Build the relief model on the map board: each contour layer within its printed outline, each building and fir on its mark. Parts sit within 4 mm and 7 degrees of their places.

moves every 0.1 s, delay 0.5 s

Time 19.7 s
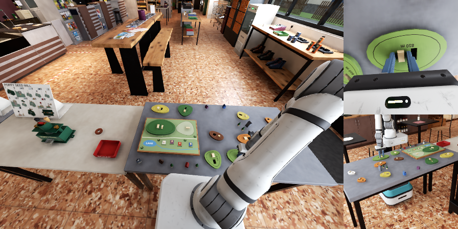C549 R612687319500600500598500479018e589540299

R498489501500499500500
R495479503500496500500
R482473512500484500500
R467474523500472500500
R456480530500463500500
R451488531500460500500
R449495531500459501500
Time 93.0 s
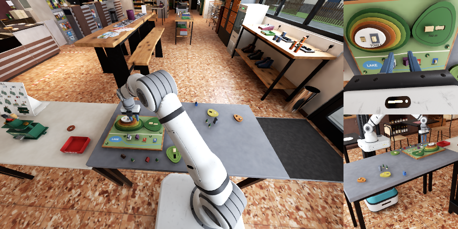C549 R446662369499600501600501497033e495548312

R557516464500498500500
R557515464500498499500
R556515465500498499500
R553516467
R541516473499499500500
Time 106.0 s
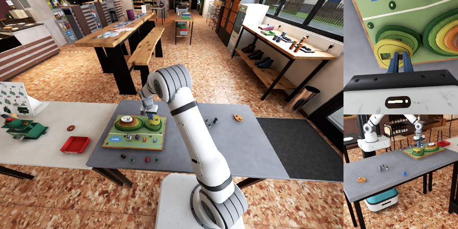C549 R462670384500600500400500509010e500553323

R500502500
R500504499
R500506499
R500505499
R500505500
R500506500
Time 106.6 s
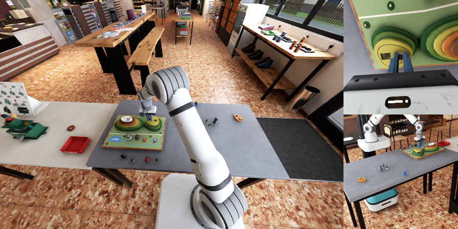C549 R461672384500600500400500507010e500554323

R500506500
R500506500
R500504500
R500502500
hold
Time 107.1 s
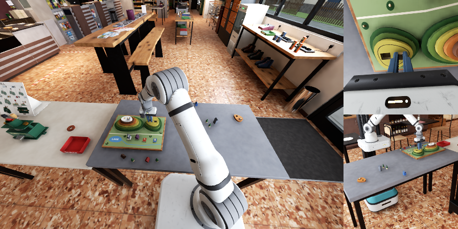C549 R461675384500600500400500507010e499556324

hold
R500500500
hold
hold
hold
R500500500500500500510
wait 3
R500497500
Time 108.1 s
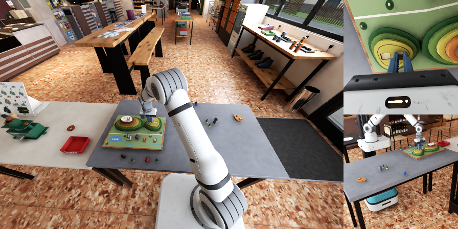C549 R461676384500600500400500507010e498557325

R501487500500501500500
R509479500500506500504
R529478502500518500500
R548483504500531500500
R559490506500539500500
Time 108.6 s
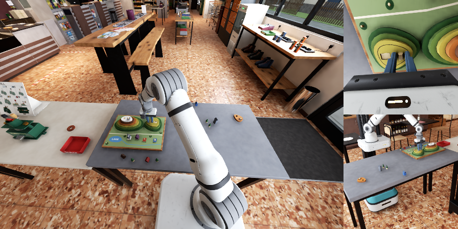C549 R461676384500600500400500507020e499556325

R562496505500541500500
R563500505500541500500
R563501506500541500500
R563502505499542499500
R563502505499542499500
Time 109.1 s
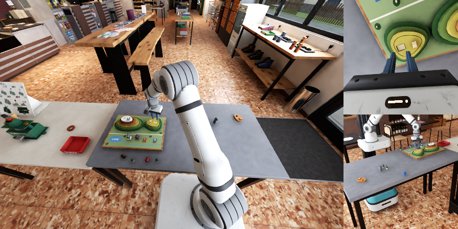C549 R478667386500600500410499544024e509548322

R563503505500541500500
R563503505500541500500
R563503505500541499500
R563504506500541499500
R563504506500541499500
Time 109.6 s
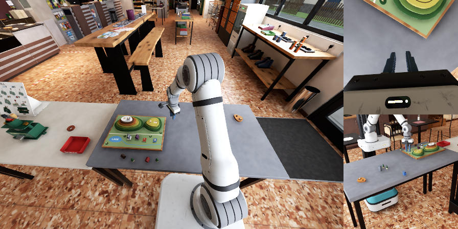C549 R510668388500600500464500593024e525544324

R563504505500542500500
R563504505500542500500
R563503505500541500500
R563503506500541499500
R563504505500541499500
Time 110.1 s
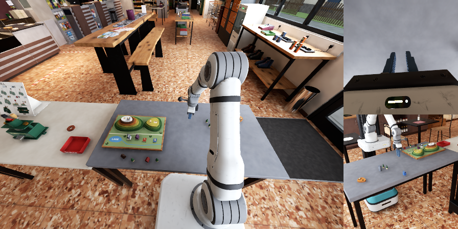C549 R542670391500600500537500593024e542544326

R563504505500541499500
R563503505500542500500
R563503505500542500500
R563503505500541500500
R563503505500541499500
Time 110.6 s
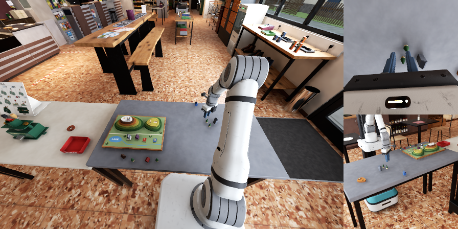C549 R578672393500600500593500537024e559549328

R562502505500542499500
R562503505500542500500
R562505505501541500500
R560508505501539499500
R553511505500535499500
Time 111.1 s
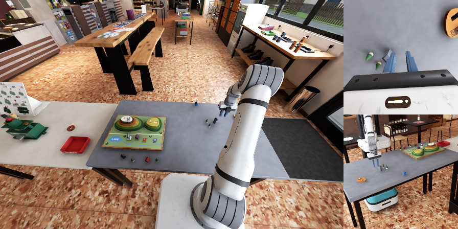C549 R611674396500600500593500464024e576557330

R537515503500525500500
R521516502500514500500
R508509501501506499500
hold
R500499500
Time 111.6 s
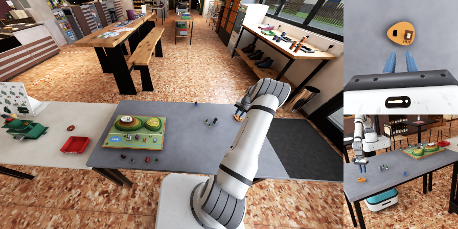C549 R638677398500600500553500416024e592573332

hold
R500502500
R500506500500498500500
R500511499500497500500
R500513500
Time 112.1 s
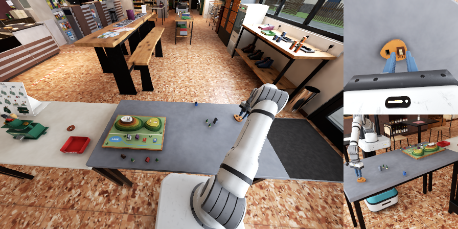C549 R644681399500600500542500409024e595578333

R500512500500499500476
R500507500
hold
hold
hold
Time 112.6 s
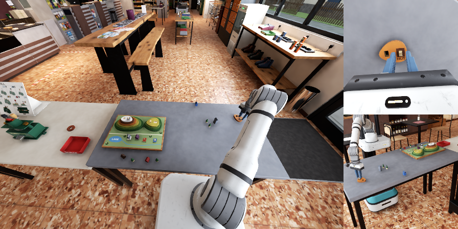C549 R644685399500600500544500410024e596580333

hold
R500496500
R499487500
R493476499500499500500
R478467498500497500500
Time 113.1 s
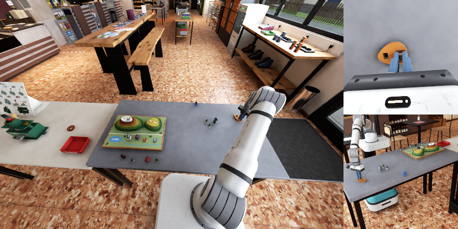C549 R644687399500600500545500410007e596581334

R461465496500494500500
R446472495499491500500
R438482494499489500500
R435492494499488501500
R434497494500488501500
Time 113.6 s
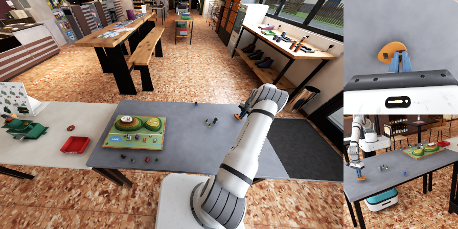C549 R638676398500600501547500412007e593574332

R433499494500489501500
R433499494500489500500
R433499494500489500500
R434500493500488501500
R434500493500488501500
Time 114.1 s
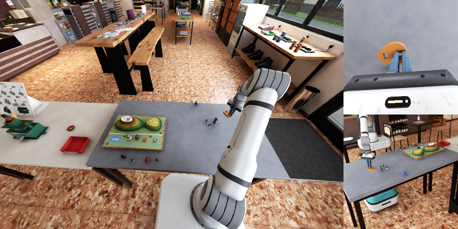C549 R610670396500600500562500422007e576556329

R434499494500489501500
R433497494500489500500
R434495494499489500500
R434492494499488501500
R434491494500488501500
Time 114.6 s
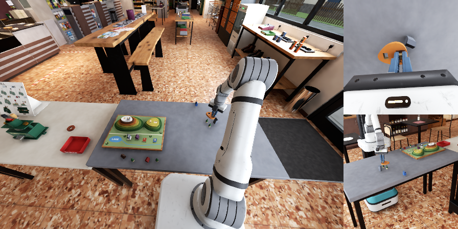C549 R575670393500600500577500436007e558547327

R434490494500489501500
R434490494500489501500
R435491494500489501500
R434492494500489500500
R434492494500489500500
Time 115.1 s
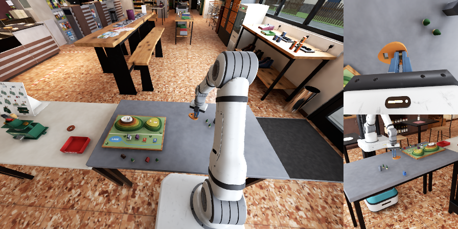C549 R541667390500600500588500453007e541543324

R434494494500488501500
R434496494500488501500
R435499494500489501500
R437505494500489500500
R446510495500491500500
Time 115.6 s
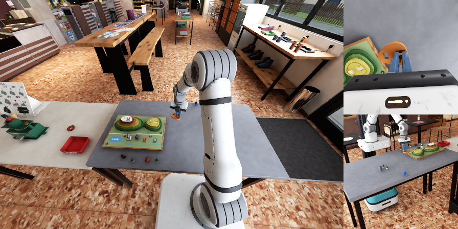C549 R507663387501600500596499471007e524541320

R465516496500494501500
R483517498500497501500
R495511500
hold
hold
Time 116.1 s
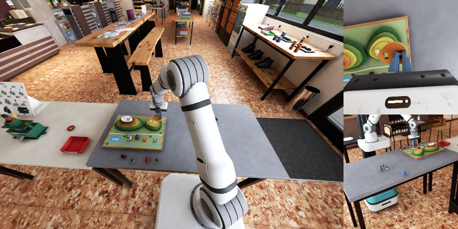C549 R473664384501600500600499491007e508546320

hold
hold
hold
R500501500
R500504500
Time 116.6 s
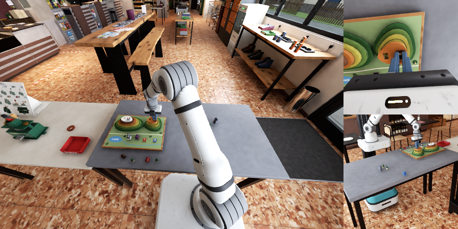C549 R470668384500600500600500493007e505550322

R500506501
R500506501
R500505500
R500506500
R500506500
R500506500
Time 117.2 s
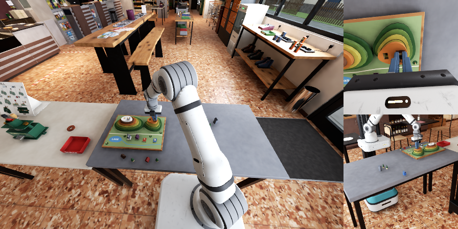C549 R470670384500600500600500493007e505550322

R500504500
hold
hold
R500501500500500500510
hold
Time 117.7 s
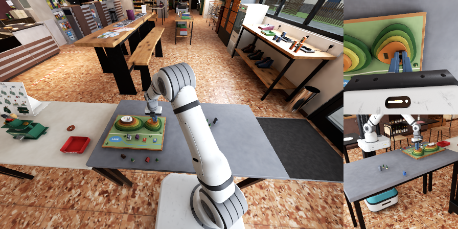C549 R470673384500600500600500493007e504552324

hold
hold
R500497500
R500488499500499500500
R499480493500496500523
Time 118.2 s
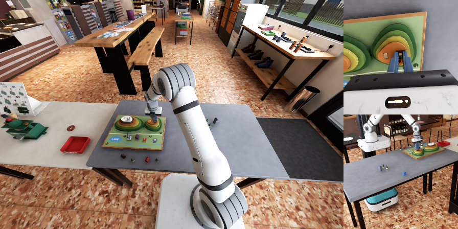C549 R470674384500600500600500493017e504552324

R497479473500486500500
R495486453500476500500
R493496440500469500500
R493505436500466500500
R493512436500465500500
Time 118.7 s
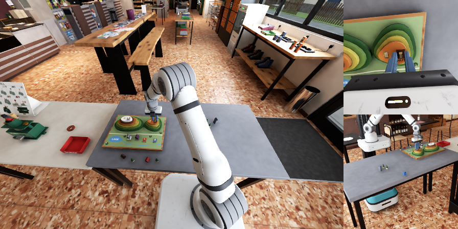C549 R470669383500600500600500495017e505550322

R493515436499466500500
R493516436499466499500
R493516436499467499500
R493516439500468500500
R494516445500471500500
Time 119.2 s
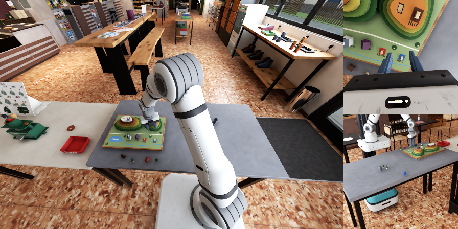C549 R467669351500600501585500552040e504539306

R496516460499478500500
R497514475499486500500
R499509488
hold
hold
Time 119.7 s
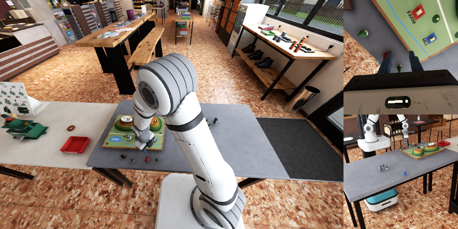C549 R463678321500600501545499589040e497536295

hold
hold
R500500500
R500505500500499500500
R499511500
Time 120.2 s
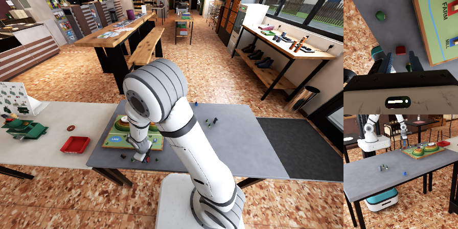C549 R463681316500600500538500593040e493537293

R499515500
R500516500
R500513500
R500509500500500500477
R500504500
hold
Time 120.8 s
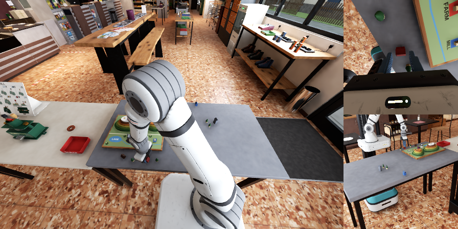C549 R463684316500600500537500593040e491540295

hold
hold
hold
R500499500
R500491501
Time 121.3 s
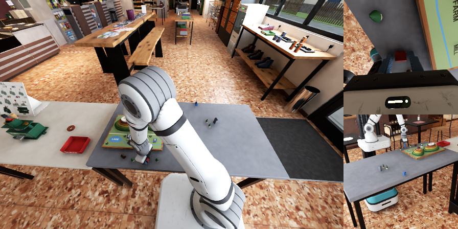C549 R463689316500600500537500593029e488543297

R499482506500499500500
R495476521500495500500
R490475537500491500500
R486476549500488500500
R485478554500486500500
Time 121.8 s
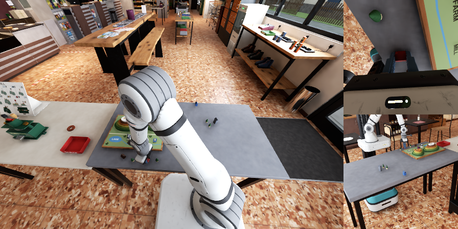C549 R463686317500600500537500593025e489542296

R485486554500486500500
R486496550501487500500
R490507536501491500500
R495512520501495500500
R498510507
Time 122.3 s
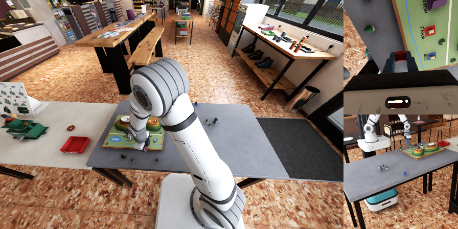C549 R457674338500600499518501598025e495539300

R499504502
hold
hold
R500501500
R500504500
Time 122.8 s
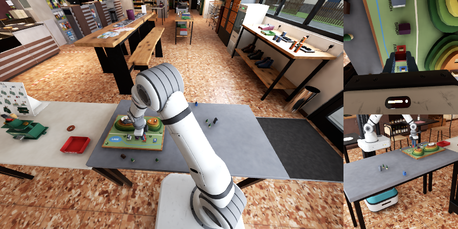C549 R453677351500600500507500600025e493546309

R500505500
R499506500
R499506499
R499506499
R500505500
R500505500
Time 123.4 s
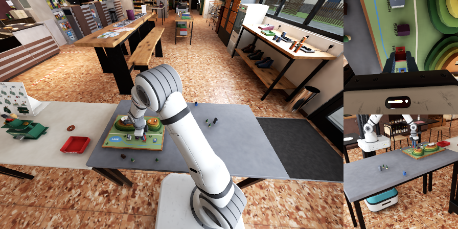C549 R453679351500600500507500600025e492547309

R500506500
R500506500
R500506500
R500505500
hold
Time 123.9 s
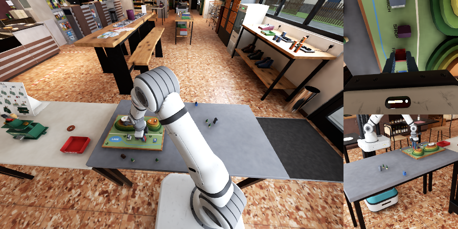C549 R453682351500600500507500600025e491549310

hold
R500500500
hold
hold
hold
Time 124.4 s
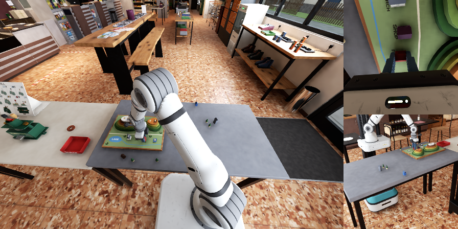C549 R453684351500600500507500600025e490550311

R500500500500500500510
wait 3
R500499500
R500491500
R501482501500500500505
R510474508
R522472518
R534477531
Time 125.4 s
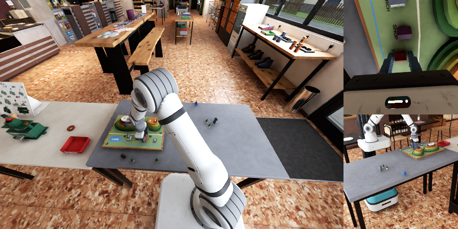C549 R453684351500600500507500600035e490550311

R543487538
R547495542
R548498543
R548499543
R549501542
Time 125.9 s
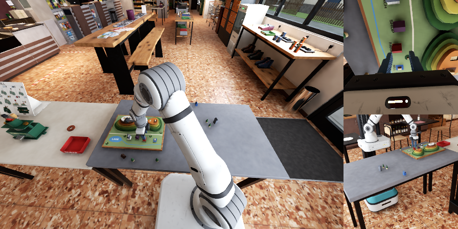C549 R458674356500600500507500600040e499544310

R549501542
R548501542
R548501542
R548501542500501499500
R548501542
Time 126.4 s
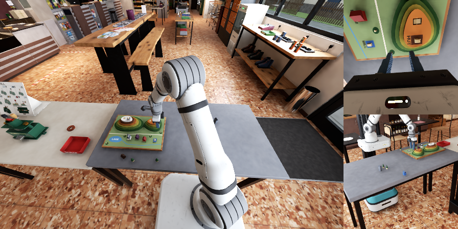C549 R485671380500600500507500600040e512546321

R548501542
R548500543501500500500
R548500542
R548501542
R548501542
